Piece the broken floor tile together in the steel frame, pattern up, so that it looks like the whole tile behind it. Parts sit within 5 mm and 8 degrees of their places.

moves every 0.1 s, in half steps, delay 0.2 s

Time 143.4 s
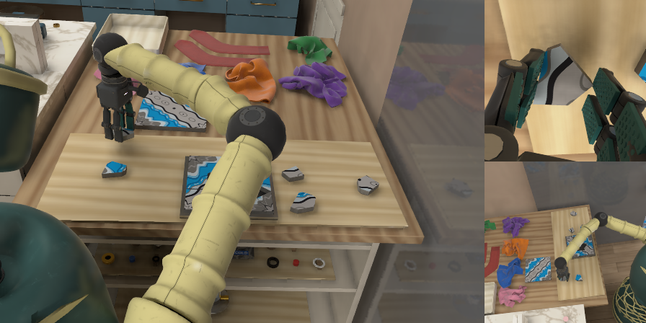C537 R431681519499600501464501407050e517623434

R625498459498572499500e597484435
R625498459498572499500
R622498460498572499500
R622498460498572499500
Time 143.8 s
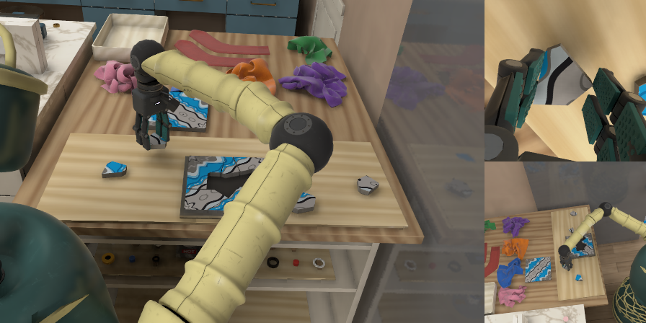C537 R455681510499600501423500436050e537619421

R625498459500572500500
R625498459500572500500
R622498460498572499500e563488423
R618498460498570499500e557492425
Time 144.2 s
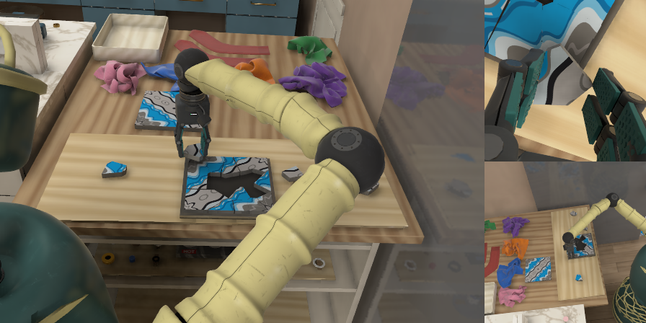C537 R483681501499600501401499486050e555615405

R607500466498562499500
R589502471500550500500
R560512480501536498500
R536518488499522497500
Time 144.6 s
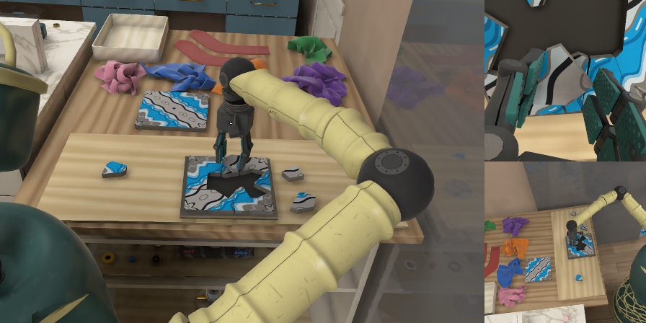C537 R509681492499600501407499538050e568613388

R517512497498510499500
R504504500
hold
hold
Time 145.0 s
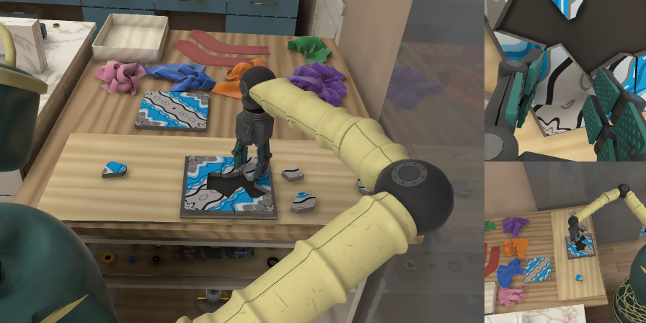C537 R519684489499600501416499555050e572613382

hold
hold
hold
R497498501
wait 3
R500502500
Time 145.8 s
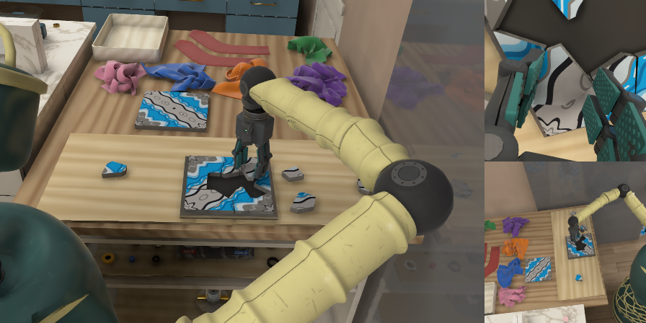C537 R518684489500600501416499555050e572613382

R498504499500502500500
R498504499
R500504500
R500504500
R500504500
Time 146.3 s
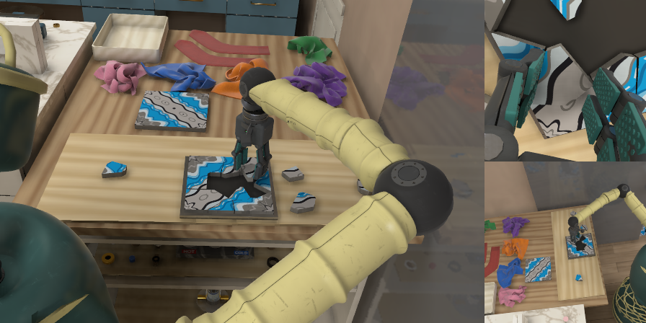C537 R518685489500600501417499556050e572613382

R500504500
R498506499
R500508500
R503508504
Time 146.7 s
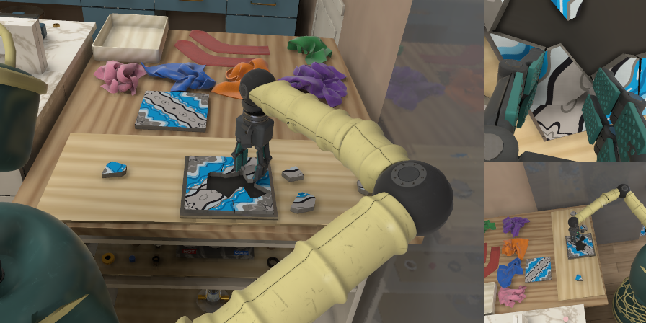C537 R519686489499600501417499556050e572613382

R505506504
R503504504
hold
hold
